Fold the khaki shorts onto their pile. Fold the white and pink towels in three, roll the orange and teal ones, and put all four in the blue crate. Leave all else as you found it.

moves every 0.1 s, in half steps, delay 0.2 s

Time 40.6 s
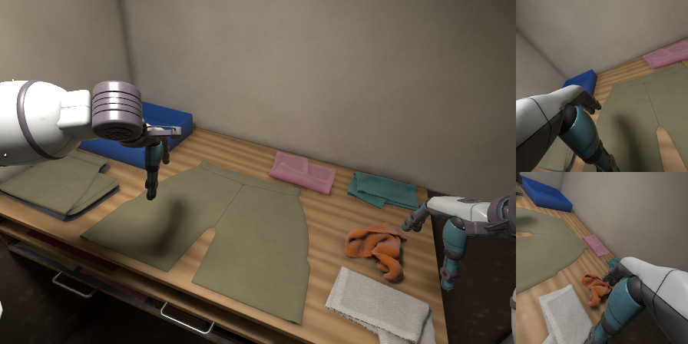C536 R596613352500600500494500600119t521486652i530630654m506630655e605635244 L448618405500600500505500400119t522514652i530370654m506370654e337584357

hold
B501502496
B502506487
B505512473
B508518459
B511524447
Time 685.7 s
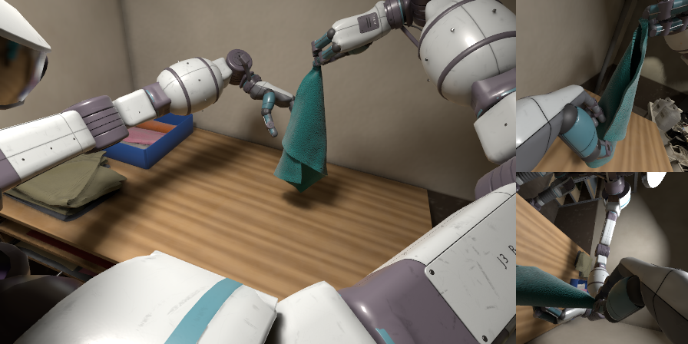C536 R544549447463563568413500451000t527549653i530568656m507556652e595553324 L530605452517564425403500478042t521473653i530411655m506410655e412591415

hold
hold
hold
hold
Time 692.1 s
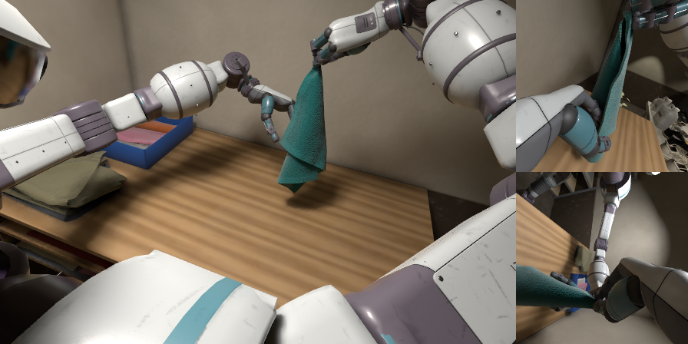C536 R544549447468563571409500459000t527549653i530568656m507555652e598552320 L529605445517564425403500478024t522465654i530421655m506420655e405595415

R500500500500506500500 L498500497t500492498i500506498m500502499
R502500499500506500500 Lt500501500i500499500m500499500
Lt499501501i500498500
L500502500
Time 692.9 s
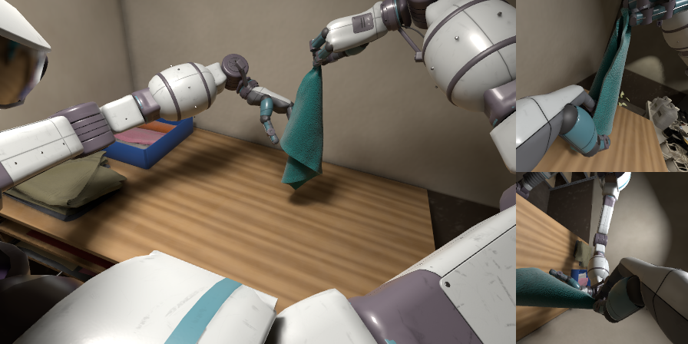C536 R544549447474563573406500467000t527549653i530568656m507555652e599552317 L528606443517564425403500478020t521462653i530422654m506421654e403596415

hold
hold
hold
hold
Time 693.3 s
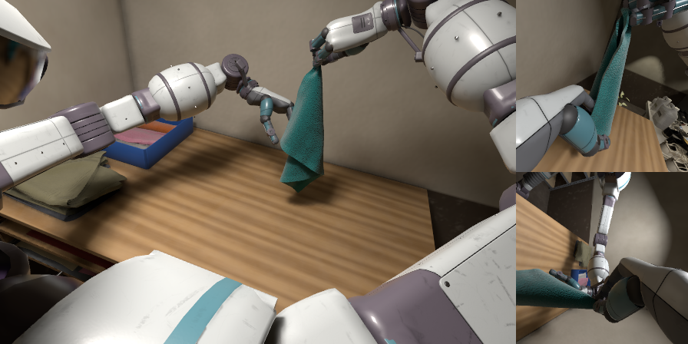C536 R544549447474563573406500466000t527549653i530568656m507555652e599552317 L528606444517564425403500478020t521462653i530422654m506421654e403596415

hold
hold
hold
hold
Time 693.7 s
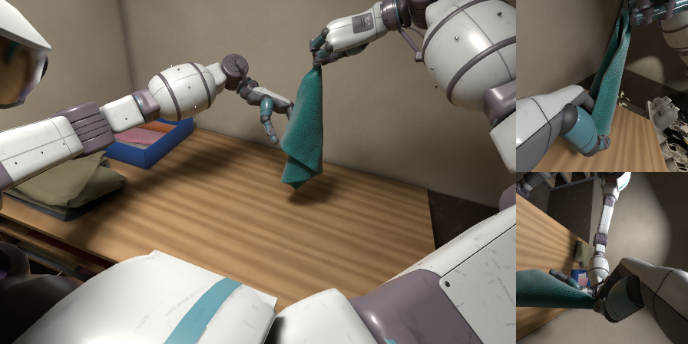C536 R544549447474563573406500466000t527549653i530568656m507555652e599552317 L528606444517564425403500478020t521462653i530422654m506421654e403596415

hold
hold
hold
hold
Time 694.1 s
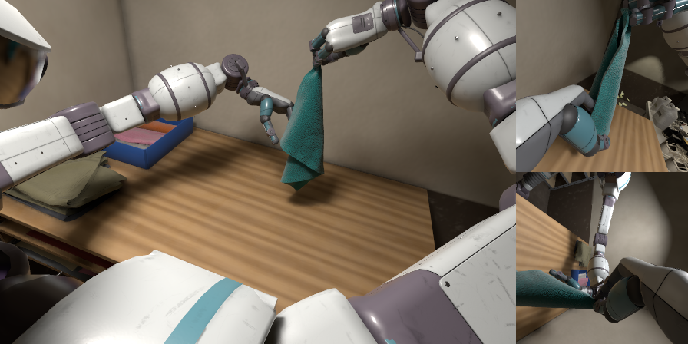C536 R544549447474563573406500466000t527549653i530568656m507555652e599552317 L528606444517564425403500478020t521462653i530422654m506421654e403596415

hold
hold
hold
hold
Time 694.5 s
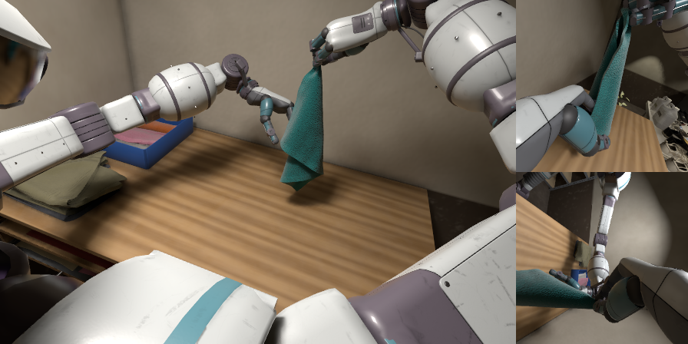C536 R544549447474563573406500466000t527549653i530568656m507555652e599552317 L528606444517564425403500478020t521462653i530422654m506421654e403596415

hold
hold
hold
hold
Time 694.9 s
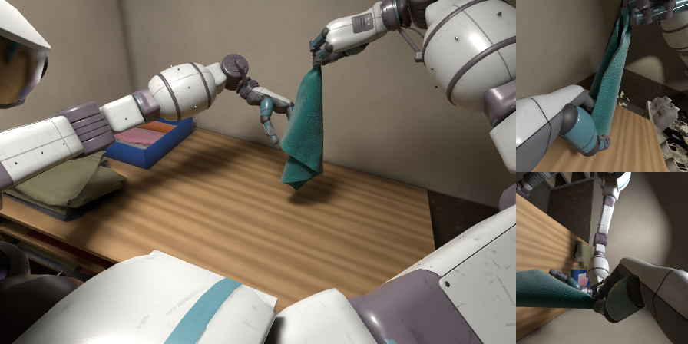C536 R544549447474563573406500466000t527549653i530568656m507555652e599552317 L528606444517564425403500478020t521462653i530422654m506421654e403596415

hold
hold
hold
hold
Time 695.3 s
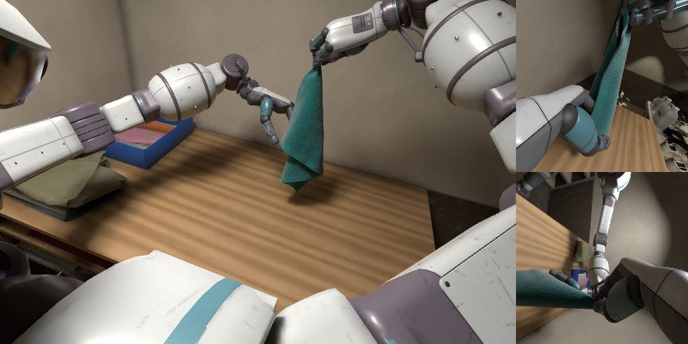C536 R544549447474563573406500466000t527549653i530568656m507555652e599552317 L528606444517564425403500478020t521462653i530422654m506421654e403596415

L501498504
L503498508
L504498512
L506500515
L507498517
L507498517
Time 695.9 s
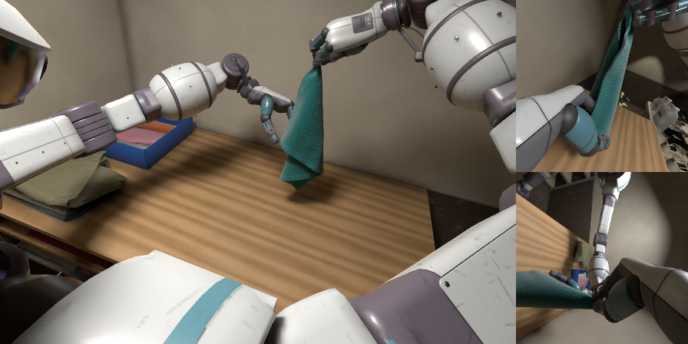C536 R544549447474563573406500466000t527549653i530568656m507555652e599552317 L528606445517564425403500478020t521462653i530422654m506421654e405595415

L506498518
L506500518
L506500518
L504500517
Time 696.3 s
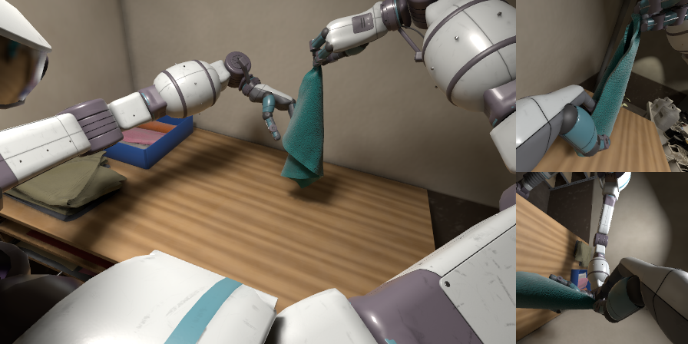C536 R544549447474563573406500466000t527549653i530568656m507555652e599552317 L530606449517564425403500478020t521462653i530422654m506421654e409593415

L505498514
L504498509
hold
L501500502
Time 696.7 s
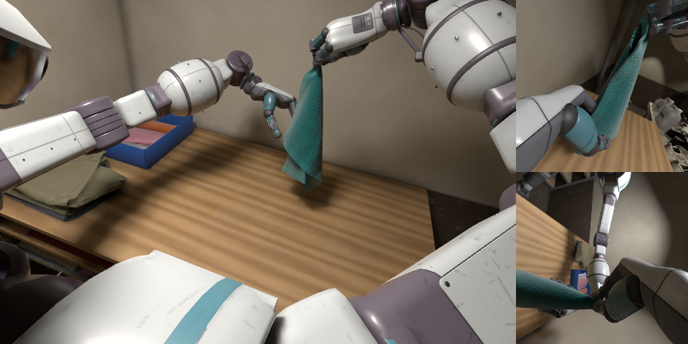C536 R544549447474563573406500466000t527549653i530568656m507555652e599552317 L531606452517564425403500478020t521462653i530422654m506421654e413591415

hold
hold
hold
hold
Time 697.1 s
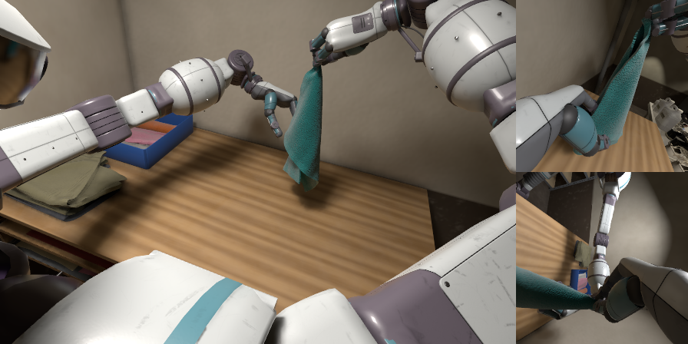C536 R544549447474563573406500466000t527549653i530568656m507555652e599552317 L531605453517564425403500478020t521462653i530422654m506421654e414591415

hold
hold
hold
hold
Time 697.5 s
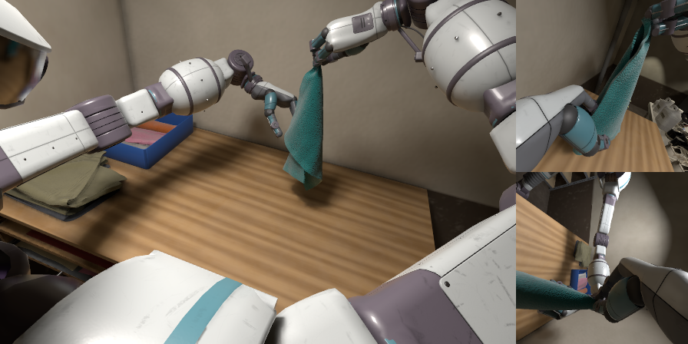C536 R544549447474563573406500466000t527549653i530568656m507555652e599552317 L531605453517564425403500478020t521462653i530422654m506421654e414591415

hold
hold
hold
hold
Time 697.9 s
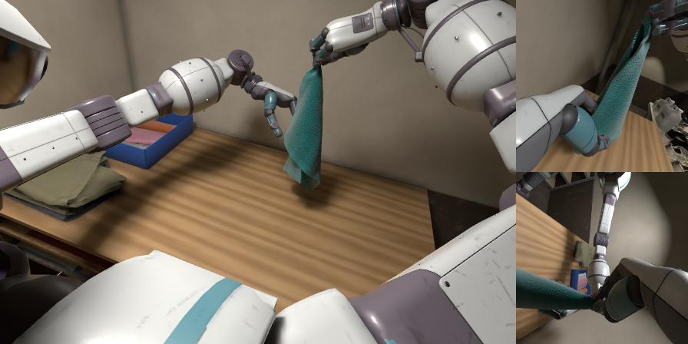C536 R544549447474563573406500466000t527549653i530568656m507555652e599552317 L531605453517564425403500478020t521462653i530422654m506421654e414591415

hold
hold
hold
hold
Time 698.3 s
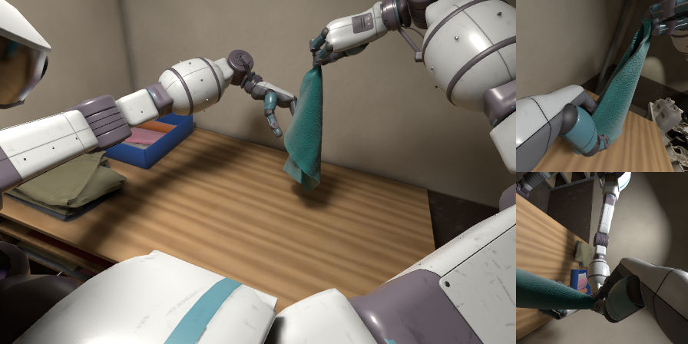C536 R544549447474563573406500466000t527549653i530568656m507555652e599552317 L531605453517564425403500478020t521462653i530422654m506421654e414591415

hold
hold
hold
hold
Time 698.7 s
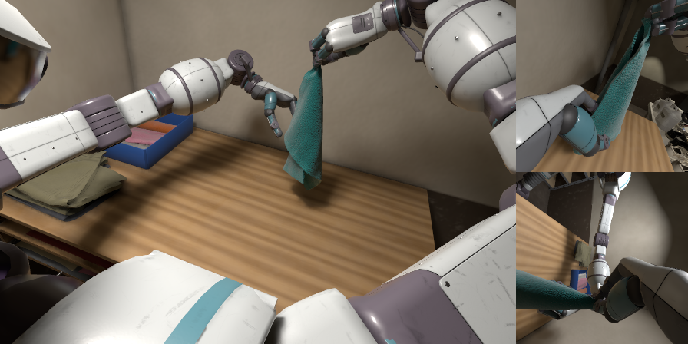C536 R544549447474563573406500466000t527549653i530568656m507555652e599552317 L531605453517564425403500478020t521462653i530422654m506421654e414591415

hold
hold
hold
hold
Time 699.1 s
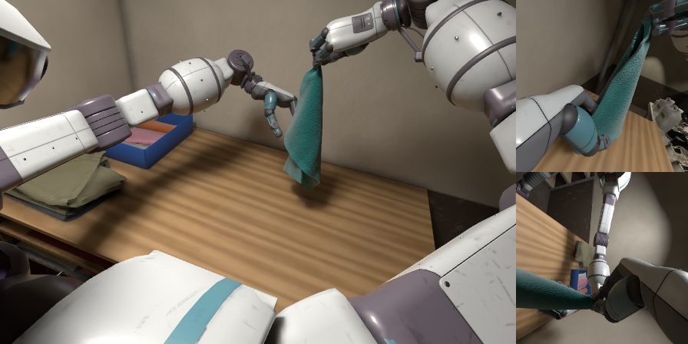C536 R544549447474563573406500466000t527549653i530568656m507555652e599552317 L531605453517564425403500478020t521462653i530422654m506421654e414591415

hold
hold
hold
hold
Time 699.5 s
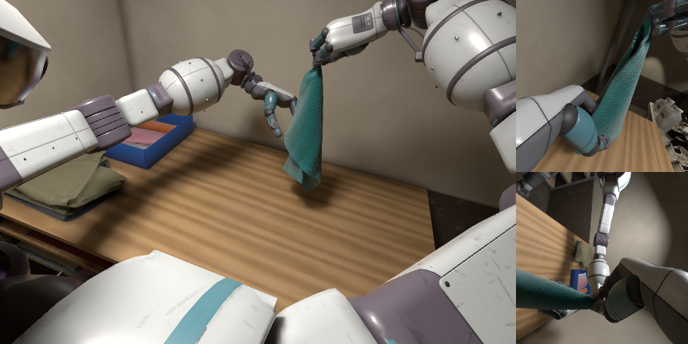C536 R544549447474563573406500466000t527549653i530568656m507555652e599552317 L531605453517564425403500478020t521462653i530422654m506421654e414591415

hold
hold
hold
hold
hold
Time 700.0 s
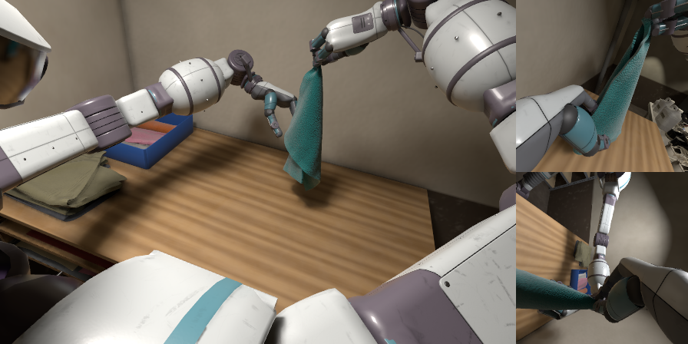C536 R544549447474563573406500466000t527549653i530568656m507555652e599552317 L531605453517564425403500478020t521462653i530422654m506421654e414591415

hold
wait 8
R498500497
R497500495 L501500502
R496500491 L502502503
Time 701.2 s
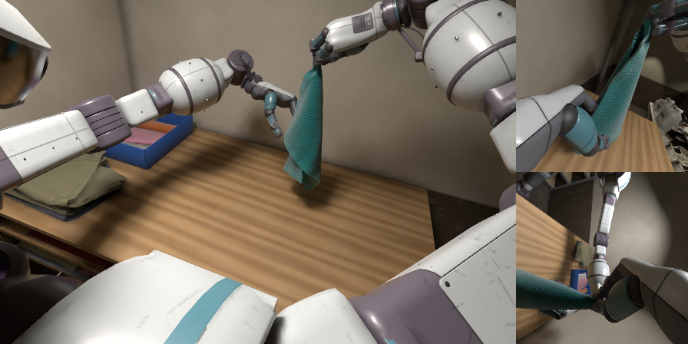C536 R544549447474563573406500466000t527549653i530568656m507555652e599552317 L531605453517564425403500478020t521462653i530422654m506421654e414591415

R496500488 L502502503
R495500486 L502502503
R494498485 L502502503
R495498486 L502502503
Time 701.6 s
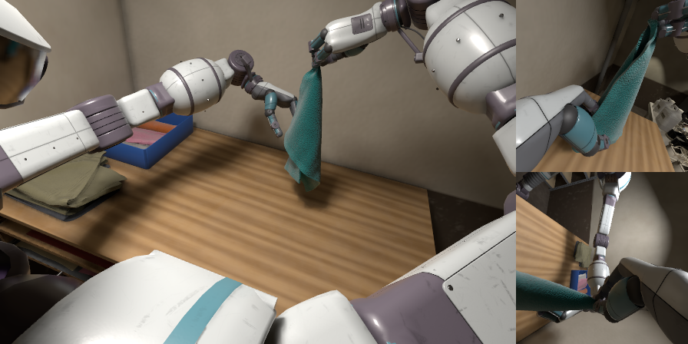C536 R544549445474563573406500466000t527549653i530568656m507555652e600553316 L531606454517564425403500478020t521462653i530422654m506421654e415590415

R495500486 L502502503
R495500489 L504500502
R497500492
L501500502
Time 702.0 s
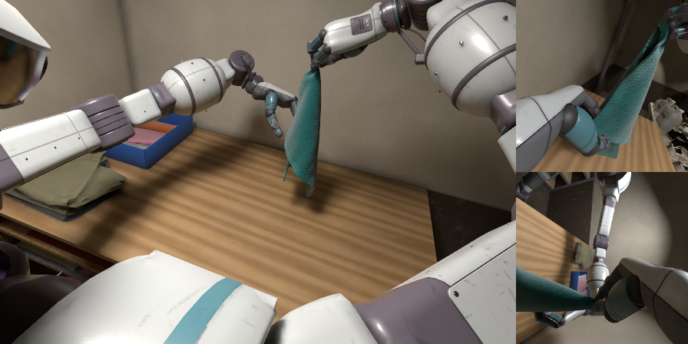C536 R542549441474563573406500467000t527549653i530568656m507555652e601553314 L532606454517564425403500478020t521462653i530422654m506421654e416590414

hold
hold
hold
hold
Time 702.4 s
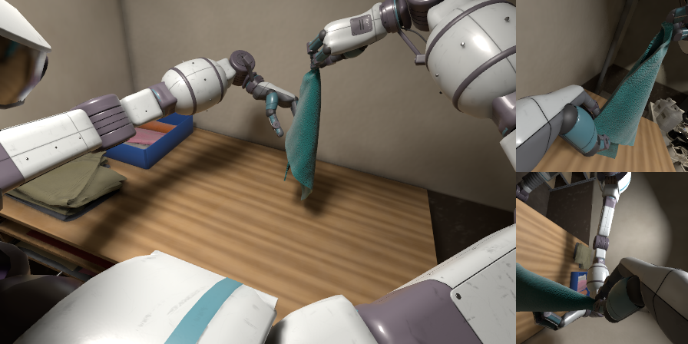C536 R542549441474563573406500466000t527549653i530568656m507555652e602553313 L532606455517564425403500478020t521462653i530422654m506421654e417590414

hold
hold
hold
hold
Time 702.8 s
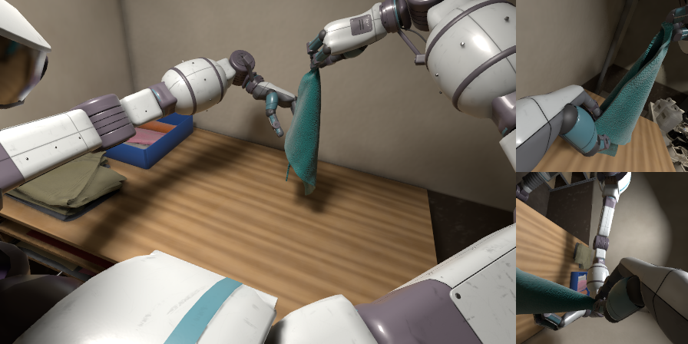C536 R542549441474563573406500466000t527549653i530568656m507555652e602553313 L532606455517564425403500478020t521462653i530422654m506421654e417590414

hold
hold
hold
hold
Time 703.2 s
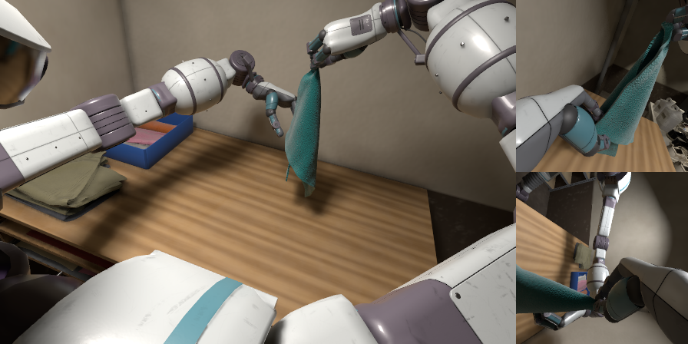C536 R542549441474563573406500466000t527549653i530568656m507555652e602553313 L532606455517564425403500478020t521462653i530422654m506421654e417590414

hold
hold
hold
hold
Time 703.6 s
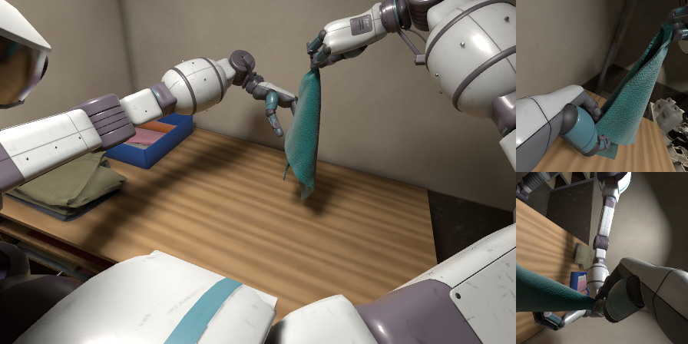C536 R542549441474563573406500466000t527549653i530568656m507555652e602553313 L532606455517564425403500478020t521462653i530422654m506421654e417590414

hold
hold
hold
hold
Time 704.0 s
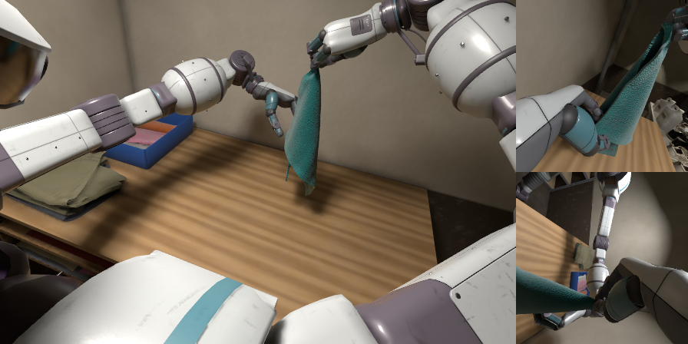C536 R542549441474563573406500466000t527549653i530568656m507555652e602553313 L532606455517564425403500478020t521462653i530422654m506421654e417590414

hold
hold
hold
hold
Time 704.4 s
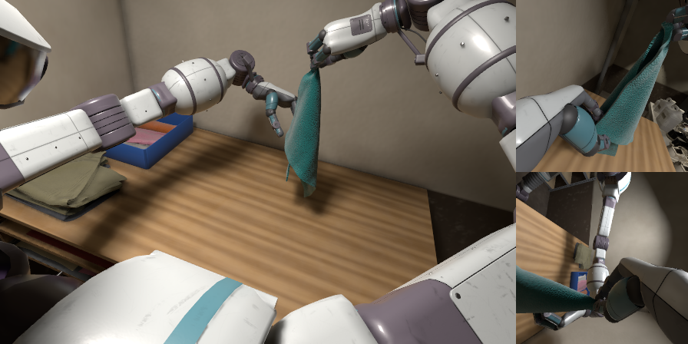C536 R542549441474563573406500466000t527549653i530568656m507555652e602553313 L532606455517564425403500478020t521462653i530422654m506421654e417590414

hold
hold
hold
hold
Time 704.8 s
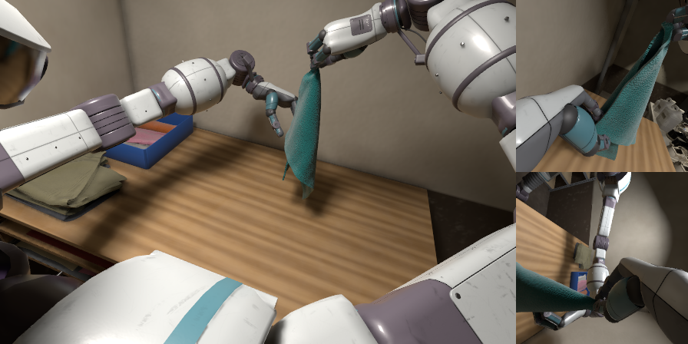C536 R542549441474563573406500466000t527549653i530568656m507555652e602553313 L532606455517564425403500478020t521462653i530422654m506421654e417590414

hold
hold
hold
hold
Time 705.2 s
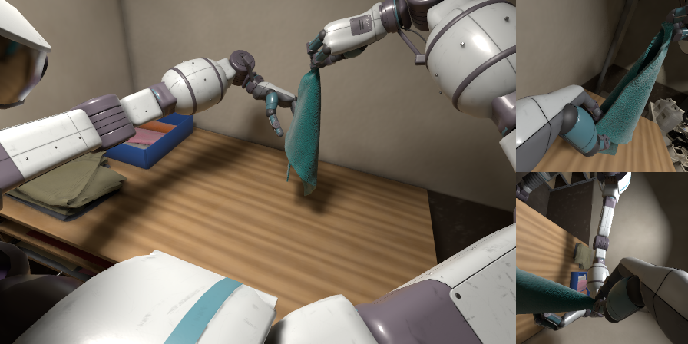C536 R542549441474563573406500466000t527549653i530568656m507555652e602553313 L532606455517564425403500478020t521462653i530422654m506421654e417590414

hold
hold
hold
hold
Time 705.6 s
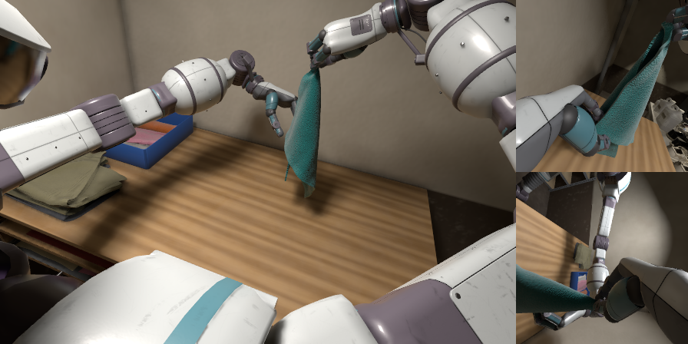C536 R542549441474563573406500466000t527549653i530568656m507555652e602553313 L532606455517564425403500478020t521462653i530422654m506421654e417590414

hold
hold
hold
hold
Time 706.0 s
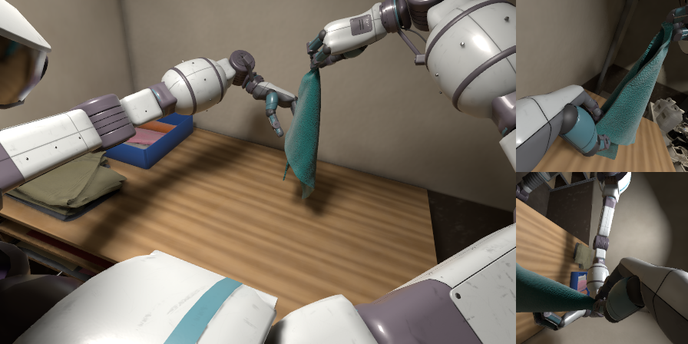C536 R542549441474563573406500466000t527549653i530568656m507555652e602553313 L532606455517564425403500478020t521462653i530422654m506421654e417590414

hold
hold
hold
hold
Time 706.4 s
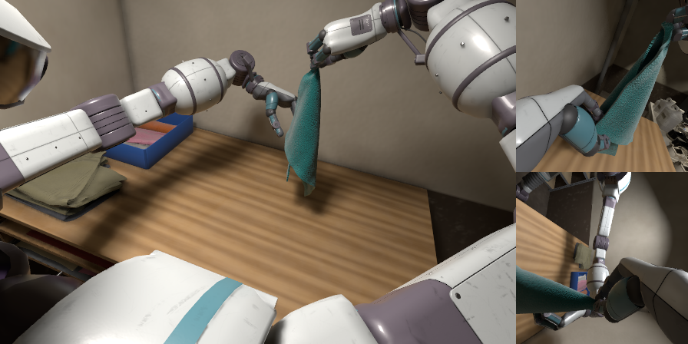C536 R542549441474563573406500466000t527549653i530568656m507555652e602553313 L532606455517564425403500478020t521462653i530422654m506421654e417590414

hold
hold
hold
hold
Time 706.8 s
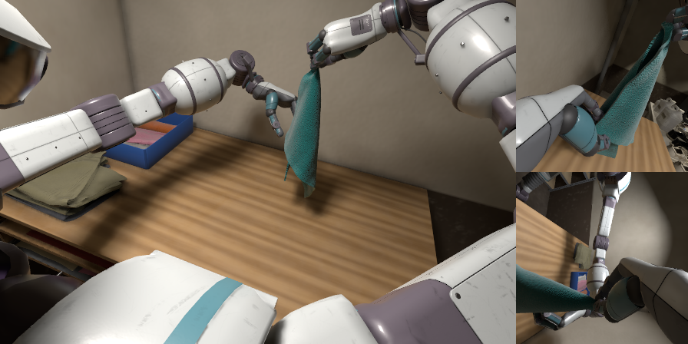C536 R542549441474563573406500466000t527549653i530568656m507555652e602553313 L532606455517564425403500478020t521462653i530422654m506421654e417590414

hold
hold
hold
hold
